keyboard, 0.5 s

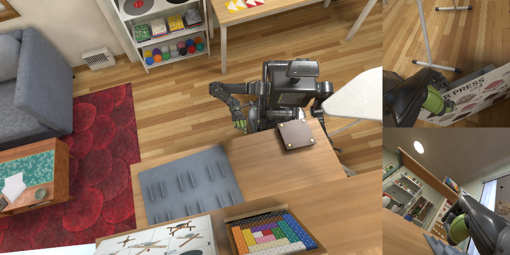R 139 1245 501, 15 34 -93, 4 -94 -34, 0, tips 21 44 80, 17 48 125, 6 44 74, -10 40 67, -22 38 60. L 860 1979 553, -4 88 -48, -58 -41 -71, 43, tips 15 -18 124, 21 -75 126, 5 -75 125, -12 -76 122, -28 -78 110. Base. Camera 2226, -12 91 40, 99 14 0

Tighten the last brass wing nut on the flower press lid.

L> d47 f3 s40 i5 e2 j3 x9 thumb 0 -7 -1 index 0 5 -1 middle -1 1 0 ring 0 4 0 little 0 4 0
